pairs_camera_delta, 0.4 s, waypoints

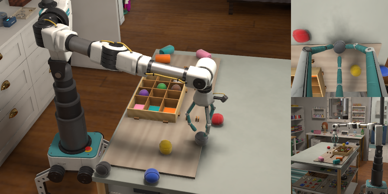R 238 138 1697, 4 83 56, -72 42 -56, 48, tips 0 -31 199, 26 15 199, -26 15 199. Base. Camera 1158, -4 -83 -56

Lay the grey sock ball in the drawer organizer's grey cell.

position x=-1 y=+19 z=+14 grip=+1 thumb thumb_x=+0 thumb_y=+0 thumb_z=+0 index index_x=+0 index_y=+0 index_z=+0 middle middle_x=+0 middle_y=+0 middle_z=+0 | base forward=+0 left=+1 turn_left=+0.0
